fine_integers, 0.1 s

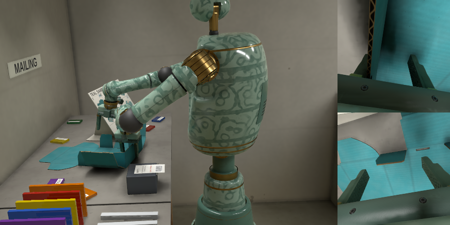R 589 -53 100, 19 1 -98, -98 -8 -19, 97. L 435 36 15, 3 -16 -99, 100 7 2, 55. Base. Camera -268 1458 634, 32 -91 -26, -95 -32 -5
58861,-5285,9971,-22008,20353,-1926,9675,43496,3629,1539,20456,22012,-1497,5502,0,0,0

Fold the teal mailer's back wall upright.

60145,-5252,9725,-21785,20159,-2225,9675,43617,3588,298,20575,22092,-1870,5548,-3,11,0
